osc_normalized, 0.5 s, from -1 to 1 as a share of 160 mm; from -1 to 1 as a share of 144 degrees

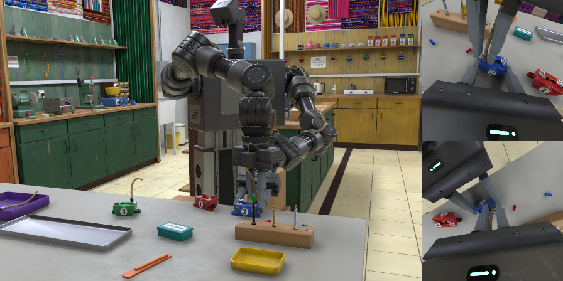R 666 -258 52, 0 0 -100, 87 50 0, 16. L 646 -267 18, 64 -66 -40, -72 -69 0, 54. Camera 1556 -756 347, -91 39 -15, 40 92 -2

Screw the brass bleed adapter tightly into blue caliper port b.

[0.000, -0.004, -0.002, 0.000, 0.000, 0.002, 1.00, 0.000, 0.000, 0.000, 0.000, 0.000, 0.000, 0.19]
